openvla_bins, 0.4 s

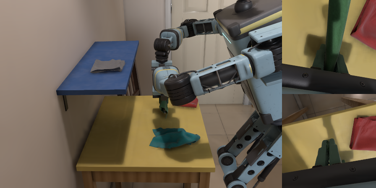R 113 -65 1534, 0 94 34, 100 2 -6, 4. L 118 53 1430, 5 68 73, 100 -1 -6, 17. Base. Camera 715, -5 -90 -44

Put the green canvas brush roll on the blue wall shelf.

127 124 129 104 127 131 9 126 112 118 103 128 132 35 128 128 128
